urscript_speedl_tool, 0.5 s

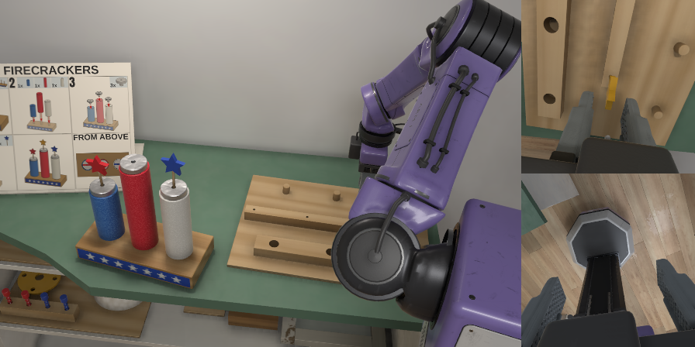R 573 531 556, 0 100 0, 93 0 -36, 94. L 238 749 873, 0 100 -1, 18 1 98, 30. Base. Camera 894, 2 64 77, 100 -3 0

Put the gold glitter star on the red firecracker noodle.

speedl(in_tool([0.000, 0.000, 0.000, 0.00, 0.00, 0.00]), a=5) # right
rq_move(0) # right
speedl(in_tool([-0.002, 0.001, 0.011, 0.00, 0.00, 0.00]), a=5) # left
rq_move(173) # left
set_base([0.000, 0.000, 0.000])
